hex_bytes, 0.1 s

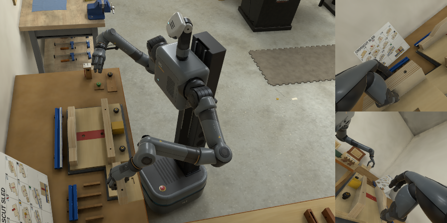R -295 1246 1485, -7 74 -67, -6 -67 -74, 62, tips 17 7 124, 27 86 125, 6 86 125, -13 40 67. L -109 1273 777, -4 100 -1, 97 4 25, 31, tips 17 -20 124, 25 -68 125, 6 -68 125, -14 -68 121. Base. Camera 1454, 6 72 69, 100 -8 0

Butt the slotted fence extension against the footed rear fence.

8008008008008008005B08008008008008008008008008008008008008D57EA859800800800D56800800800800800800800800800800800800800800800
